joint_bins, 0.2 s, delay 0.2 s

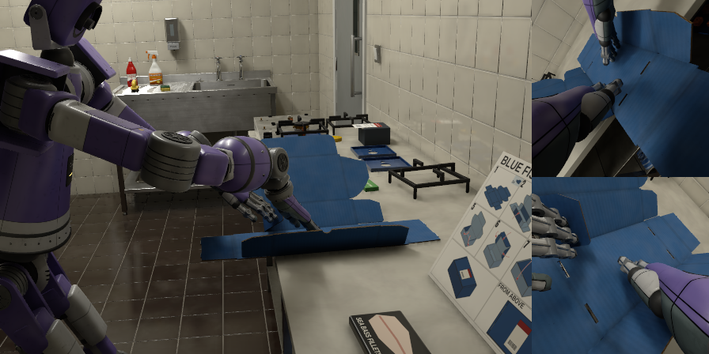R joints 87 28 -90 79 66 -59 30, 532 -72 881, -28 -10 -96, 85 43 -29, 29, tips 55 104 75, 26 143 97, 4 154 100, -17 145 98. L joints 54 24 -62 116 12 -104 48, 417 65 902, -8 29 -95, -98 14 13, 30, tips 56 -104 74, 27 -143 96, 4 -154 102, -18 -144 98. Torso joints 494. Base. Camera 413 -1324 1420, 7 96 -28, 100 -8 -4

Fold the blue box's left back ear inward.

128 128 128 128 128 128 128 72 128 128 128 128 128 128 128 126 130 128 128 128 122 139 125 144 126 132 125 79 128 128 128 128 128 128 128 128 128 128 128 128 128 128 128 128
